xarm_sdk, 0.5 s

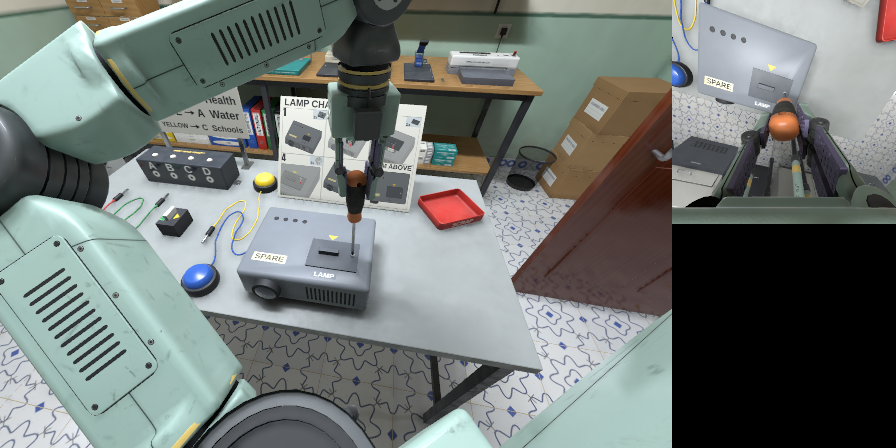R 525 -224 285, 0 0 -100, -34 -94 0, 31. Base. Head -27 45. Camera 228 -37 541, 63 -32 -71, -45 -89 0
arm.set_servo_cartesian([524.6, -224.5, 285.4, -179.8, -0.1, -20.0])
arm.set_gripper_position(223)
base.move(0.0, 0.0, 0.0)
head.move(-26.9, 44.9)

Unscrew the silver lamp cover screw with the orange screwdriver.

arm.set_servo_cartesian([522.8, -222.4, 294.4, -179.9, -0.1, 37.8])
arm.set_gripper_position(9)
